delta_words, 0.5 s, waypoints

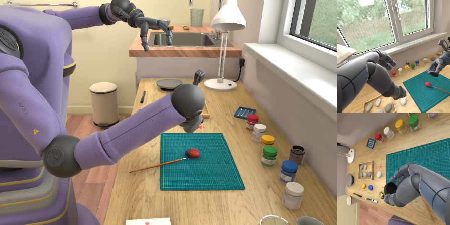R 37 323 697, -44 24 86, 63 77 11, 31, tips 17 15 106, 26 62 106, 7 62 106. L -37 172 918, 25 83 -50, -95 31 4, 63, tips 17 -1 105, 26 -80 107, 7 -80 107. Camera 471, 0 42 91, 100 -1 0

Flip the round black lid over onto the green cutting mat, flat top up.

R left 23 up 48 away 100 tipaway 28 cw 4 tipleft 18 close 14t500509499i500493498m500497499 L right 14 down 33 near 21 tipnear 12 cw 8 tipright 9 close 1t500500500i500500500m500501500
